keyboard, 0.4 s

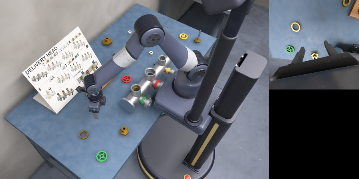R -165 1082 646, 1 100 1, 11 -1 99, 69. Base. Camera 2026, 1 81 58, 100 -2 0

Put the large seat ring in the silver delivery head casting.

> a62 f37 s47 q1
